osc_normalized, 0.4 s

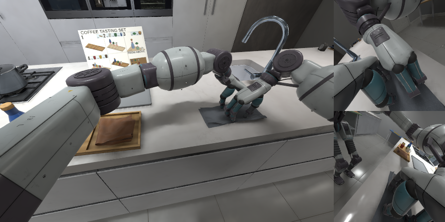R 661 -331 948, -1 0 -100, -16 99 0, 45, tips 22 25 153, 30 91 155, 6 91 155. L 739 -313 948, -1 0 -100, -17 99 0, 46, tips 21 -25 153, 30 -91 154, 6 -91 154. Base. Head 0 42. Camera 230 0 1363, 74 0 -67, 0 -100 0

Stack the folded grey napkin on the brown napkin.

[0.002, 0.003, -0.065, 0.000, 0.000, 0.000, 0.22, 0.000, 0.000, 0.000, 0.000, 0.000, 0.000, 0.000, 0.000, 0.000, 0.003, 0.001, -0.073, -0.013, -0.011, -0.001, 0.23, 0.000, 0.000, 0.000, 0.000, 0.000, 0.000, 0.000, 0.000, 0.000, 0.000, 0.000, 0.000, 0.000, 0.000]
